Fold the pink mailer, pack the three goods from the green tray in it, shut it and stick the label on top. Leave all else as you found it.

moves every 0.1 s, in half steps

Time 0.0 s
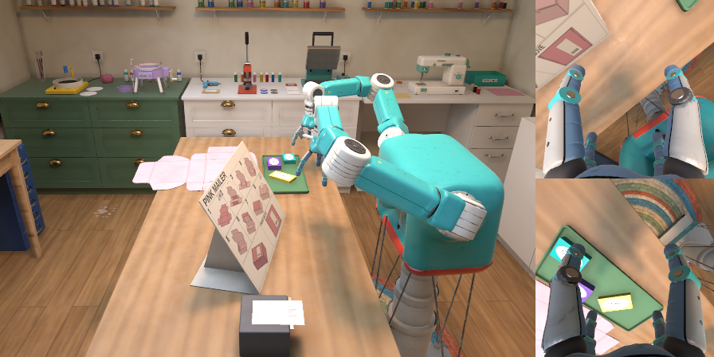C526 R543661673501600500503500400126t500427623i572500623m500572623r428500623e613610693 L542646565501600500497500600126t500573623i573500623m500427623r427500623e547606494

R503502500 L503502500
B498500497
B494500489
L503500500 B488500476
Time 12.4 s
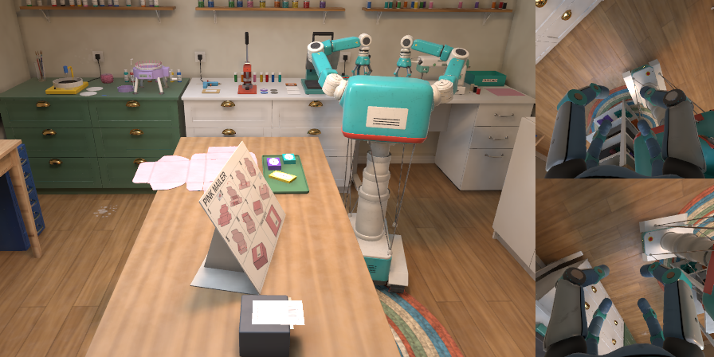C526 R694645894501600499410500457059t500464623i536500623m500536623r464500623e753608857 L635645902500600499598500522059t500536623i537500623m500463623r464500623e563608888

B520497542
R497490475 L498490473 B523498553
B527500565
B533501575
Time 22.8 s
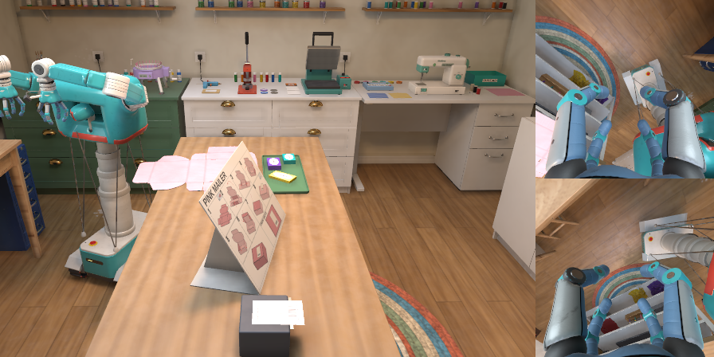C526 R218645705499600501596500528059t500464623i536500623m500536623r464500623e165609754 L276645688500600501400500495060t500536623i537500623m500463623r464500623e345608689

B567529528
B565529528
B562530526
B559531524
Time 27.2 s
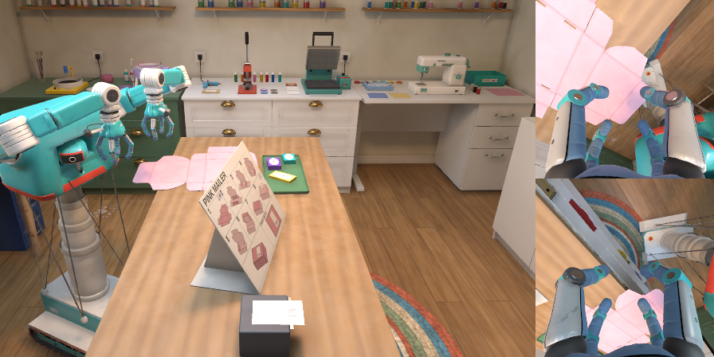C526 R374644592500600499481501598059t500464623i536500623m500536623r464500623e324608544 L396644648500600500496500400060t500536623i537500623m500463623r464500623e406608717

B529560561
B527562560
B526564556
B525567550
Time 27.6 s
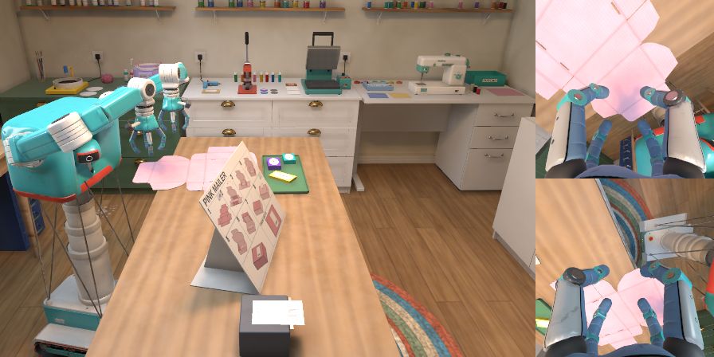C526 R395643606500600499462501592059t500464623i536500623m500536623r464500623e362609547 L406644665500600499517499401060t500536623i537500623m500463623r464500623e402609733

B521570535
B517572533
B515573533
B512576518
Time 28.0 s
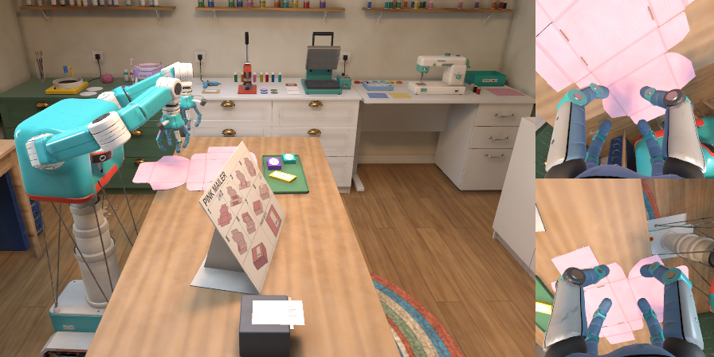C526 R416645618500600499446501584059t500464623i536500623m500536623r464500623e390611554 L416645678499600500534500406060t500536623i537500623m500463623r464500623e400610742

B509578510
B506579506
L507500501 B504580500
B501581493
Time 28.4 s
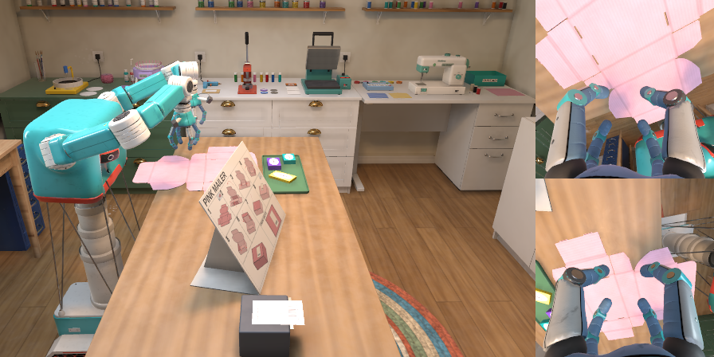C526 R425645624499600499441501581059t500464623i536500623m500536623r464500623e403611559 L421645684499600500540500408060t500536623i537500623m500463623r464500623e399610747

L499498492
hold
hold
hold
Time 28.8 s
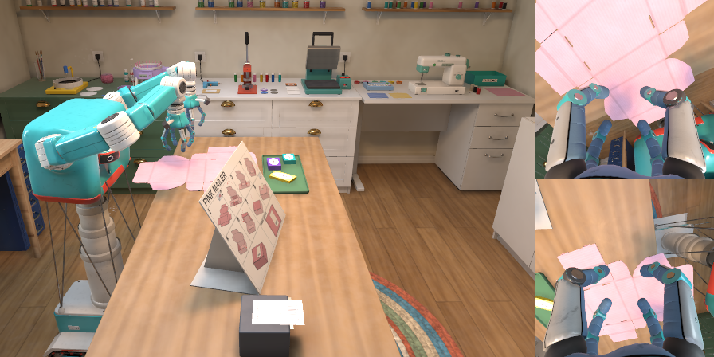C526 R417643616501600499447501585059t500464623i536500623m500536623r464500623e395610553 L417643676501600500532500405060t500536623i537500623m500463623r464500623e404609743

hold
L546522503
hold
hold
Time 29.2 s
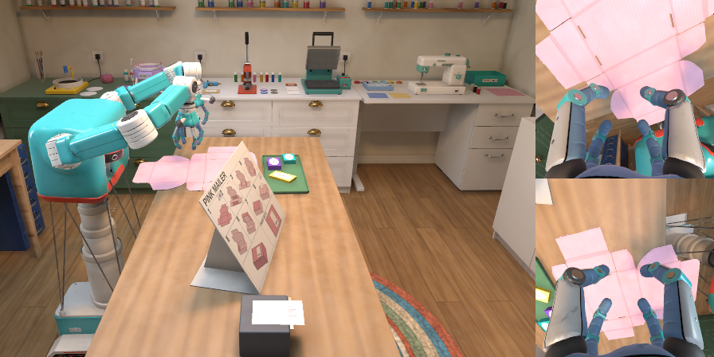C526 R427646626499600499440500580059t500464623i536500623m500536623r464500623e404611560 L422646686498600500541500409060t500536623i537500623m500463623r464500623e397610749

hold
hold
R486496499 L486496499 B500500500
R513508506 B504498523
